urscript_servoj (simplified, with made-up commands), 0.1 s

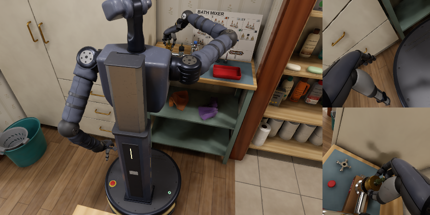R joints 96 37 -91 87 112 -60 -30, 571 -79 977, 0 0 -100, 25 97 0, 22, tips 16 22 124, 15 72 125, 6 45 63, -10 43 56, -22 42 51. L joints -47 13 -13 75 52 14 -36, 68 242 409, 0 0 -100, -100 0 0, 96, tips 15 12 123, 21 -106 124, 4 -106 125, -13 -107 122, -28 -104 102. Torso joints 625. Base. Camera -770 -228 1673, 72 10 -68, 16 -99 1
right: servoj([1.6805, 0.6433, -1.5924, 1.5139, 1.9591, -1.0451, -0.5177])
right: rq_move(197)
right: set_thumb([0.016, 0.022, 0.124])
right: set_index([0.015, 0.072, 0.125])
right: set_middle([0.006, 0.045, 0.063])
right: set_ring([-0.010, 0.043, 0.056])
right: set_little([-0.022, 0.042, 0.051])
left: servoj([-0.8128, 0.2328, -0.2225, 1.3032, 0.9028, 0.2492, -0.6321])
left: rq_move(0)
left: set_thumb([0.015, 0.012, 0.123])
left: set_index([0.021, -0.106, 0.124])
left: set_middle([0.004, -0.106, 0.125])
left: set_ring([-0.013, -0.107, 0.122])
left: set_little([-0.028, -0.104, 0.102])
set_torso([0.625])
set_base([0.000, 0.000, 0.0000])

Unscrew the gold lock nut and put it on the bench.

right: servoj([1.6124, 0.5214, -1.4906, 1.2689, 2.1272, -1.3402, -1.0494])
right: rq_move(238)
right: set_thumb([0.016, 0.035, 0.121])
right: set_index([0.017, 0.059, 0.122])
right: set_little([-0.021, 0.041, 0.051])
left: servoj([-0.8137, 0.2333, -0.2226, 1.3043, 0.9030, 0.2493, -0.6313])
